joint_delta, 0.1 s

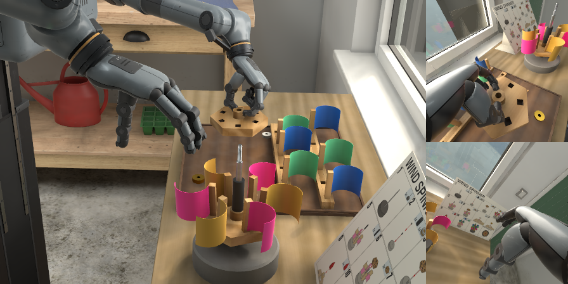R joints 53 123 -59 134 -108 30 -131, 465 -294 379, 22 1 -98, 97 6 22, 96, tips 17 -13 122, 29 106 123, 6 107 125, -18 107 121. L joints -24 53 -3 127 65 -52 11, 405 273 157, -16 -40 -90, -97 25 6, 11, tips 16 -26 108, 25 -63 110, 6 -45 64, -14 -43 56. Torso joints 781. Base. Camera 828 -1047 812, -31 83 -47, 93 36 2

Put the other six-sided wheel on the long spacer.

R500501500500500499500500t500500500i500500500m500500500r500500500 L567488451521437470586489t503491496i499511494m500500500r500501499 B500500500
